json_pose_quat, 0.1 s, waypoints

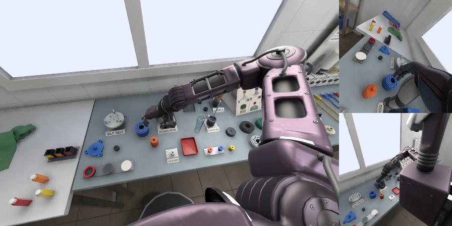R 427 -53 152, 0 0 -100, 50 86 0, 51, tips 13 8 105, 20 71 105, 5 71 105, -8 34 56, -18 33 49. Base. Head -18 52. Camera 122 -25 620, 59 -19 -79, -31 -95 0
{"arm": {"position": [0.427, -0.053, 0.152], "rotation": [0.001, -0.261, -0.965, -0.002], "gripper": 0.051, "thumb": [0.013, 0.008, 0.105], "index": [0.020, 0.071, 0.105], "middle": [0.005, 0.071, 0.105], "ring": [-0.008, 0.034, 0.056], "little": [-0.018, 0.033, 0.049]}, "base": [0.000, 0.000, 0.000], "head": [-0.313, 0.907]}

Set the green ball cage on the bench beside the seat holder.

{"arm": {"position": [0.494, -0.119, 0.166], "rotation": [0.002, -0.259, -0.966, -0.002], "middle": [0.005, 0.072, 0.105], "ring": [-0.008, 0.034, 0.055], "little": [-0.017, 0.033, 0.049]}, "head": [-0.300, 0.896]}
